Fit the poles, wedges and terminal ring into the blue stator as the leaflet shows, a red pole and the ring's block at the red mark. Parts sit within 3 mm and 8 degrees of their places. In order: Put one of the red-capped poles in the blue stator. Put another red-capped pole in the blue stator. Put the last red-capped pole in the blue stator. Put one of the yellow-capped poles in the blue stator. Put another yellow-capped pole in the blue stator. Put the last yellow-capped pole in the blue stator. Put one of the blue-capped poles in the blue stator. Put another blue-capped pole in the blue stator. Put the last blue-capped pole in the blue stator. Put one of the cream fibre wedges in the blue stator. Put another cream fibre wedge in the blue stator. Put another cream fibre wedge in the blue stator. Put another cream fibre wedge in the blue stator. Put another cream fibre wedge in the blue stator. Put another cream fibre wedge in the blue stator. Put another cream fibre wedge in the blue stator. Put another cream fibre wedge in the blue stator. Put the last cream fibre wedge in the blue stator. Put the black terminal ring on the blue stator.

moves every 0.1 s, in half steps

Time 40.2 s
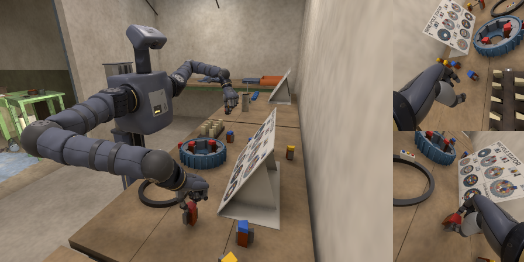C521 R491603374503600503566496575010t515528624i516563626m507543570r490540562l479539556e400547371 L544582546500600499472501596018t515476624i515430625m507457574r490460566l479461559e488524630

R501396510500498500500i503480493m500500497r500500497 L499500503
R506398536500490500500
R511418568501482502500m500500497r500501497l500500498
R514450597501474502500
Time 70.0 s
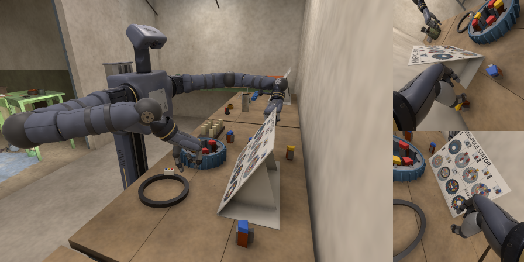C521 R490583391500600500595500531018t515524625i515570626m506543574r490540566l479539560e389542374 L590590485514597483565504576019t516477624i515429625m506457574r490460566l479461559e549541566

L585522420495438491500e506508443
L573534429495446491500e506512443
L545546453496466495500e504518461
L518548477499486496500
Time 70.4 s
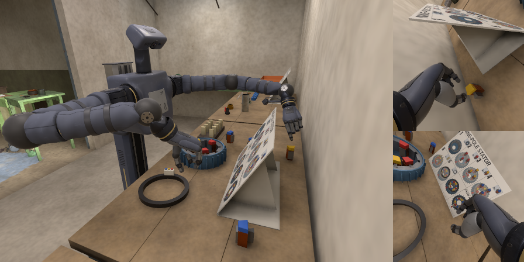C521 R490583391500600500595500531018t515524625i515570626m506543574r490540566l479539560e389542374 L606595473523596487533505594019t516477624i515429625m506457574r490460566l479461559e550543554

L503532490499496496500
hold
hold
hold
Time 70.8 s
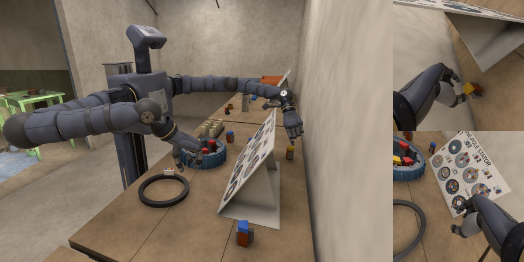C521 R490583391500600500595500531018t515524625i515570626m506543574r490540566l479539560e389542374 L607600471525596487530505595019t516477624i515429625m506457574r490460566l479461559e550545554

hold
hold
L499522498
L497540499502500499500t500497500i500504500
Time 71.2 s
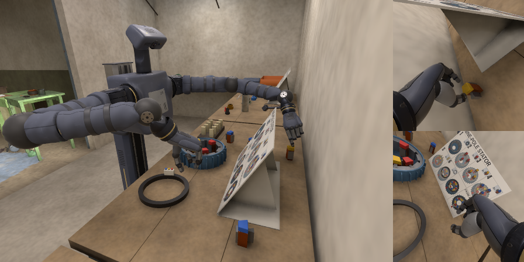C521 R490583391500600500595500531018t515524625i515570626m506543574r490540566l479539560e389542374 L607602471525596487530505595019t516477624i515429625m506457574r490460566l479461559e550546554

L497540499t500496500
L500524500i500505500
L500512500t499496500i500505500
Li500505500
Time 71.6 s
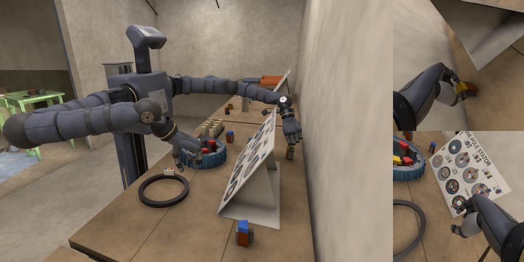C521 R490583391500600500595500531018t515524625i515570626m506543574r490540566l479539560e389542374 L607608471525596488530504595013t515473624i515434626m506457574r490460566l479461560e550549553

Lt499500500i500501500
Lt501493498i501508498m500500499r500500499l500500499
Lt501485496i502515495m500500497r500500497l500500497
Lt502480494i503519493
L498496501m500500497r500500497l501500497
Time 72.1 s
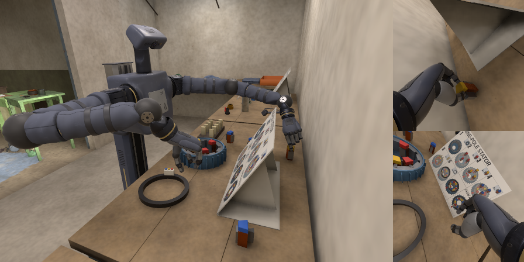C521 R490583391500600500595500531018t515524625i515570626m506543574r490540566l479539560e389542374 L607608471525596488530504595010t515472624i516436625m506457571r490460563l479461557e550549553

L498472501t502480494i503519494m500500497r500500497l501499498
L500442500m500500497l501499498
Re502500499 L498408501m500500497r500500497l500500498e501450508
L490392508500502500500e501440515
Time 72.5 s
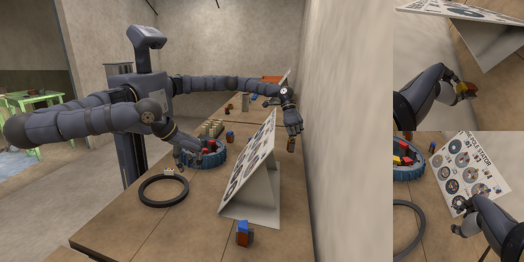C521 R490583391500600500595500531018t515524625i515570626m506543574r490540566l479539560e389542374 L607598471525596488530504595010t516472624i516437625m507457568r490460560l479460554e550544554

L469396526500514500500m500500497r500499497l500500498e495446540
L445418548500526500500e492462564
L422448569501536502500m500500497r500499498l500499498e487484585
L405472575501544502500e480494591
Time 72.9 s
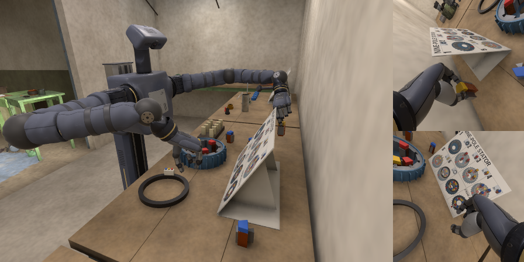C521 R490583391500600500595500531018t515524625i515570626m506543574r490540566l479539560e389542374 L593580482523596483549504587010t516472624i516437625m507456564r490459557l479460552e548535567

L392490567501550502500m500499498r499499499l500499499e479502581
L381494549501552502500e481508563
L375498524501554502500e486506541
L374500501499554503500m500499500r500499499l500499499e493500517
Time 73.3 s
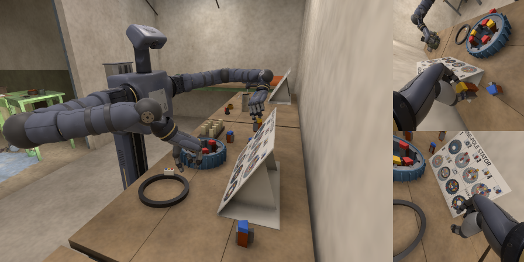C521 R490583391500600500595500531018t515524625i515570626m506543574r490540566l479539560e389542374 L571579490516596477575503566011t516472624i516437625m507456563r490458557l478459551e544536582

L375504486501554502500
L373504476501554502500
L374506471501554502500
L376506472501552502500e514500459
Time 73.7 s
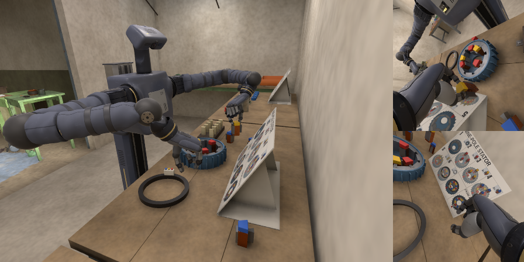C521 R490583391500600500595500531018t515524625i515570626m506543574r490540566l479539560e389542374 L543580486506596472595503531011t516472624i516437625m507455563r490458556l478458551e545537579

L381508473501550502500e515498451
L390514474501546502500e515502444
L418530482499534503500e511510452
L450544490499522503500e507520472
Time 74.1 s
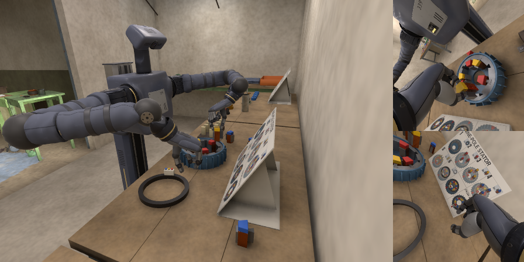C521 R490583391500600500595500531018t515524625i515570626m506543574r490540566l479539560e389542374 L519585480495596472600504497011t516472624i516437625m507455563r490458556l478458551e548537568

L477548495501510502500e505526484
L492546501501504502500e502524495
L498528501e501514502
Le500504500
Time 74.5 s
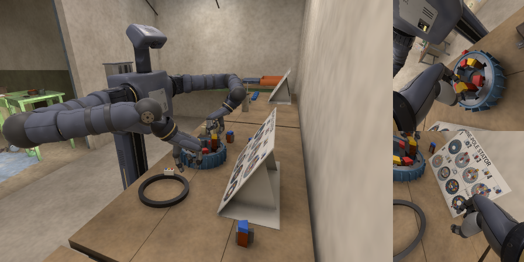C521 R490583391500600500595500531018t515524625i515570626m506543574r490540566l479539560e389542374 L517594480493596473600505494011t516472624i516437625m507455563r490458556l478458551e549542565

hold
hold
hold
hold
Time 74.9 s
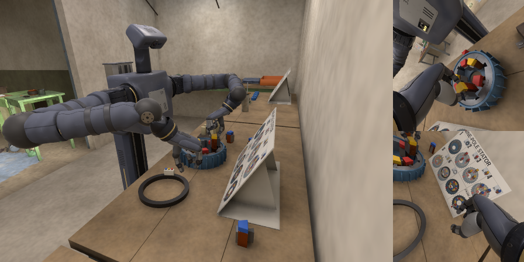C521 R490583391500600500595500531018t515524625i515570626m506543574r490540566l479539560e389542374 L517593480493596473600505494011t516472624i516437625m507455563r490458556l478458551e549542565

L500498500499502498500
L502500499
L502502499499502498500
L500506500
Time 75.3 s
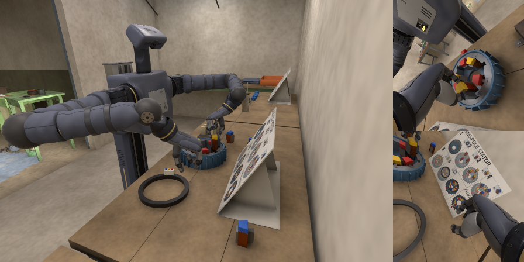C521 R490583391500600500595500531018t515524625i515570626m506543574r490540566l479539560e389542374 L517594480494596473600504492011t516472624i516437625m507455563r490458556l478458551e549542565

L500508500
L500508500
L500508500
L498508501
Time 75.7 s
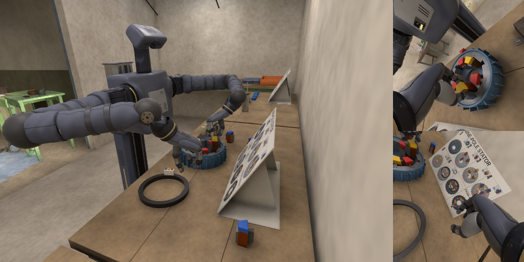C521 R490583391500600500595500531018t515524625i515570626m506543574r490540566l479539560e389542374 L517597480494596473600504492011t516472624i516437625m507455563r490458556l478458551e549543565

L498506501
hold
hold
hold
L500510500
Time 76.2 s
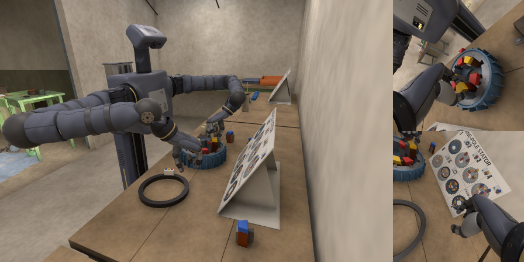C521 R490583391500600500595500531018t515524625i515570626m506543574r490540566l479539560e389542374 L517597480494596473600504492011t516472624i516437625m507455563r490458556l478458551e549544565

L501522502e500506500
L501526502e500508500
L501522502e500506500
L498518501
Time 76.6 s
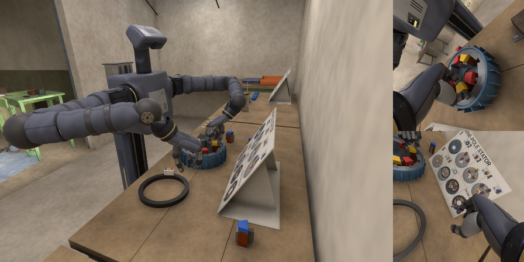C521 R490583391500600500595500531018t515524625i515570626m506543574r490540566l479539560e389542374 L518603480494596473600504492011t516472624i516437625m507455563r490458556l478458551e549546565

L498516501t501485495i502514495r500499500
L500508500t500495499i501505499r500499500
L500498500t500501500i500499500r500501500
L500494500t500502500i500498500r500501500
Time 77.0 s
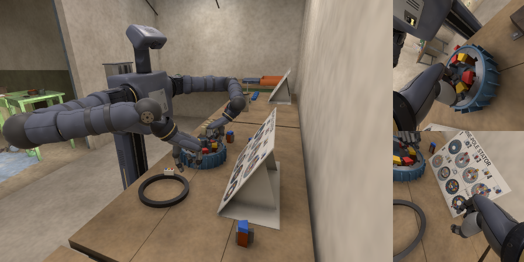C521 R490583391500600500595500531018t515524625i515570626m506543574r490540566l479539560e389542374 L517605480494596473600504492012t516472624i516436626m507455563r490457556l478458550e549547564

L500490500t500503500i500497500
L500472500t500504500i500497500
L505454502502498499500t500504500i500496500l500500501
L527442510504490501500t500502500m500501505r500501502l500501501
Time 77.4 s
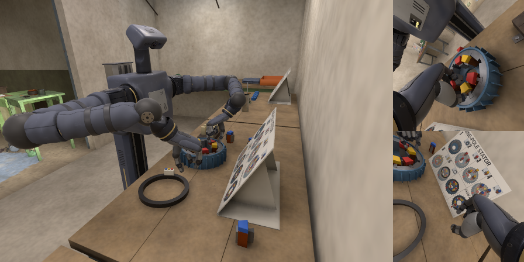C521 R490583391500600500595500531018t515524625i515570626m506543574r490540566l479539560e389542374 L518599480495596473600504493019t516477624i515431626m507455563r490458556l478458551e549544565

L553440520509482501500m500502507r500501506l501502505e494462527
L582458529513472502500m500502508r500501505l501502506
L598480534516464503500t499500500m500500506
L608494537516460505500r500500502l500500503
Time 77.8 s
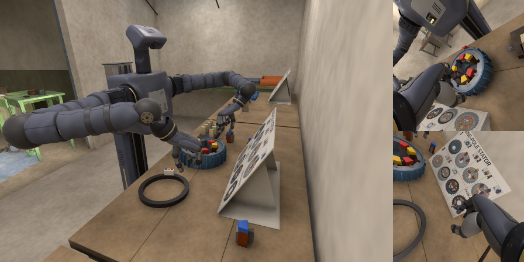C521 R490583391500600500595500531018t515524625i515570626m506543574r490540566l479539560e389542374 L534590486498598480599505513020t516478624i515429626m507457572r490459561l479460556e547539571

L608498539516462505500r500500502e494494521
L608502537516462505500m499500501r500500502l500500502e497492510
L605508536516462505500r500500502e500498500
L593524532514466504500m500500501r500500502e502506493
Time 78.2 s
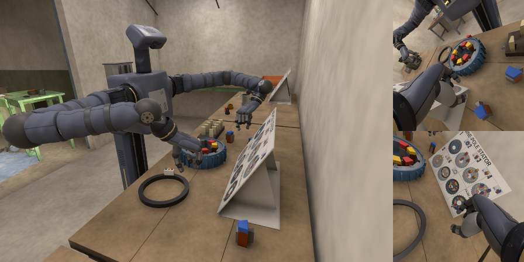C521 R490583391500600500595500531018t515524625i515570626m506543574r490540566l479539560e389542374 L558590495497600492591506542020t515478624i516429626m506456574r490459564l478460559e547539574

Re502500499 L577540527511472502500r500500502l501501501
L548546515507484502500
L519544506504494501500
L504530501
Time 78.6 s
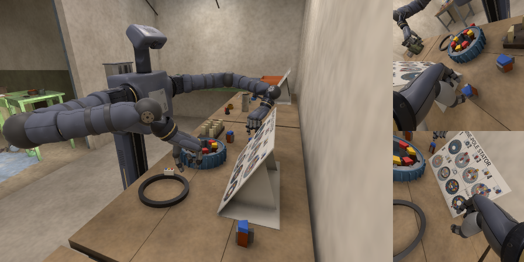C521 R490583391500600500595500531018t515524625i515570626m506543574r490540566l479539560e389542374 L569599499495600497584506554020t515478624i516429626m506456574r490459566l479461560e547542572

hold
hold
hold
L499520503499502498500
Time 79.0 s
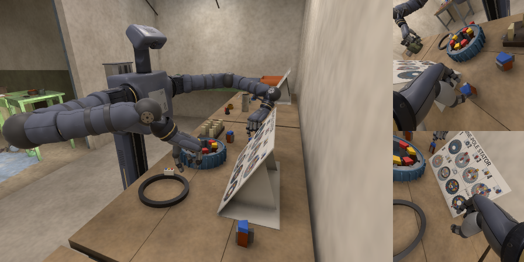C521 R490583391500600500595500531018t515524625i515570626m506543574r490540566l479539560e389542374 L569601499496600498584505554020t515478624i516429626m506456574r490459566l479461560e548542571

L499538503499504498500t500496500i499505500
L498536501t500495500i499506500
L499524498i500506500
L500512500t500496500i501507500
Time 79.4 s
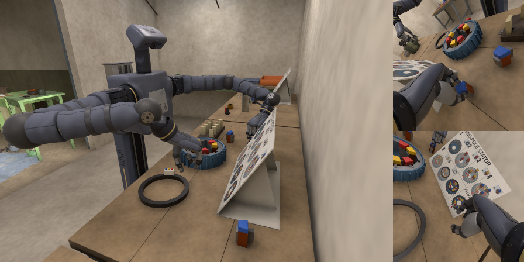C521 R490583391500600500595500531018t515524625i515570626m506543574r490540566l479539560e389542374 L569607499496600497585504553014t515474624i515434626m507456574r490459566l479461560e548545571

Lt501500500i500503499
Lt501493498i501509497m500500499r500500499l500500499
Lt501485496i502516495m500500497r500500497l500500497
L500496500t502479494i504520493l501500497
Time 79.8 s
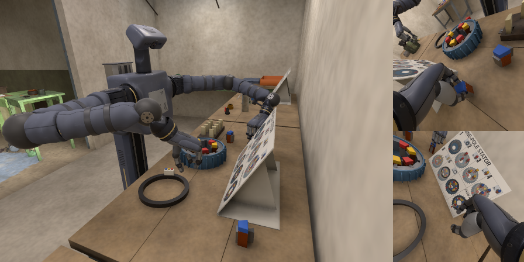C521 R490583391500600500595500531018t515524625i515570626m506543574r490540566l479539560e389542374 L569608499497600497585504553012t515473624i515437625m507456573r490459564l479461559e548546571

L500472500i503519493m500500497r500500497
L500444500i503520493m500500497r500500497l501499497
L497412499m500500497
L489392498m500500497r500500497l500500498e496450508
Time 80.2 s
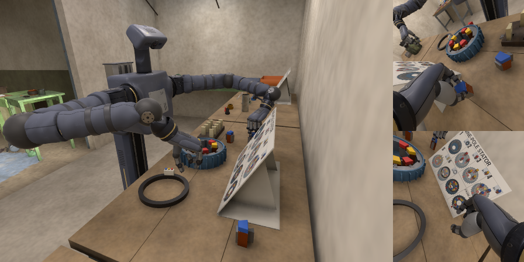C521 R490583391500600500595500531018t515524625i515570626m506543574r490540566l479539560e389542374 L569598499497600497585504553011t515472624i515437625m507456569r490460561l479460555e547542572

L460396488502504499500m500500497r500500497l500500498
L427418478502508499500
L401450470500510500500t502479493m500500497r499499498l500499498
L385476467499510503500e496484508
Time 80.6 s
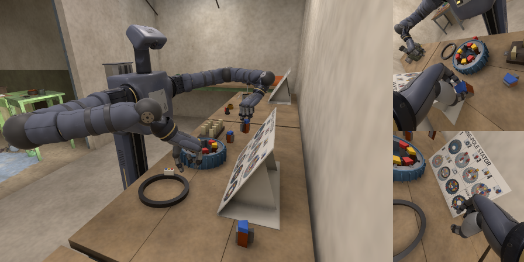C521 R490583391500600500595500531018t515524625i515570626m506543574r490540566l479539560e389542374 L558581495497600498587503550011t515472624i515437625m507456566r491460558l479460553e546534575

L378490465499510503500e498486501
L376492466501512502500t502480494m500499498r500499499l500499499e501490491
L376496464501512502500e505492477
L378500464498512501500e506490468
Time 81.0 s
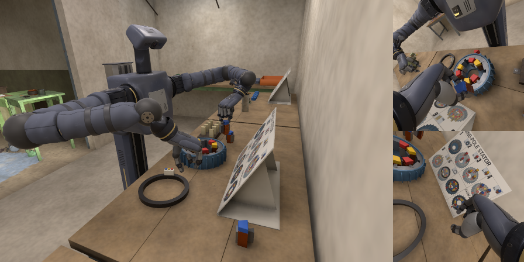C521 R490583391500600500595500531018t515524625i515570626m506543574r490540566l479539560e389542374 L528579487497600499591504541011t515472624i515437626m507455563r490458557l478459551e546531572

L378502464498512501500r500499499e507486459
L378506464499510503500e508490444
L380510465499510503500e508490436
L392518469499510503500e506496430
